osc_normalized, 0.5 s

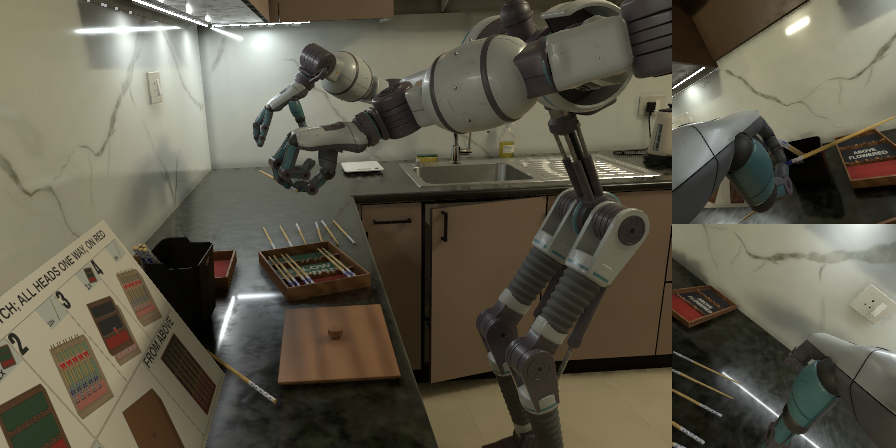R 676 -332 1067, 0 0 -100, 100 0 0, 119, tips 21 -14 152, 30 130 154, 6 130 154. L 724 324 1054, 47 -11 -88, -87 -23 -44, 0, tips 24 -48 133, 27 -68 136, 9 -55 81. Base. Camera 814 1361 1284, -16 -95 -28, -98 18 -4

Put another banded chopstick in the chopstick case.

[0.000, 0.000, 0.000, 0.000, 0.000, 0.000, -1.00, 0.000, 0.000, 0.000, 0.000, 0.000, 0.000, 0.000, 0.000, 0.000, -0.321, -0.289, -0.481, -0.093, 0.517, 0.040, 0.99, 0.000, 0.000, 0.000, 0.000, 0.000, 0.000, 0.000, 0.000, 0.000, 0.000, 0.000, 0.000]
